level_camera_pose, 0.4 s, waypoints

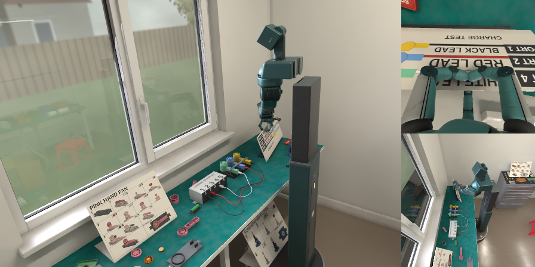R 438 878 2125, -10 99 5, -83 -5 -55, 4, tips 0 -8 132, 7 4 132, -12 7 136. Base. Camera 1803, -4 37 93, 100 10 0
R609720781490599505417495445004t500500500i500500500m500500500 B500500500

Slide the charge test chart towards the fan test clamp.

R609720779490599505417494445000t500507496i489494493m517490487
